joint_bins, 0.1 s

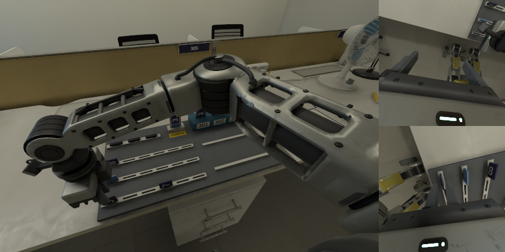R joints 91 -9 -101 83 92 -79 2, 350 129 69, 0 0 -100, 100 0 0, 18. L joints 143 79 -106 125 120 -113 50, 280 320 303, 0 0 -100, 0 -100 0, 110. Torso joints 321. Base. Head -18 42. Camera 119 -26 461, 71 -23 -67, -31 -95 0

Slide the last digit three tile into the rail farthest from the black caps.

125 128 126 126 126 130 127 41 128 128 128 128 128 128 128 255 128 128 128 128 128 128
